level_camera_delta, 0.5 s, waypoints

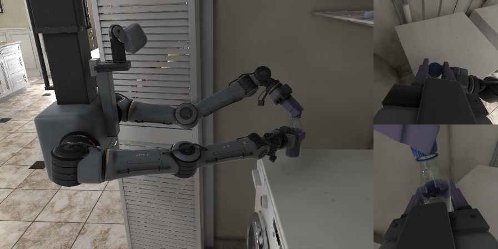R 437 547 1156, 70 13 70, 71 0 -70, 62. L 439 445 1154, 62 60 -50, -63 0 -78, 34. Base. Camera 1502, -1 39 92, 100 4 0

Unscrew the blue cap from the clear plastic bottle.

R501501500500522501494 L500500502500446499467 B500500500
